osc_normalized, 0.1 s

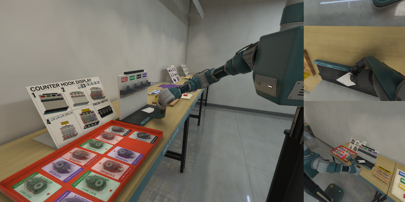R 534 -335 59, 58 -79 -20, -22 9 -97, 0, tips 15 41 124, 24 52 125, 6 53 125, -10 40 60, -21 40 55. Base. Camera 400 585 400, 16 -94 -28, -98 -18 2

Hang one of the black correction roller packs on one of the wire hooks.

[-0.002, 0.004, 0.058, 0.015, -0.025, -0.012, 1.00, 0.000, 0.000, 0.000, 0.000, 0.000, 0.000, 0.000, 0.000, 0.000, 0.000, 0.000, 0.000, 0.000, 0.000, 0.000, 0.000, 0.000, 0.000]
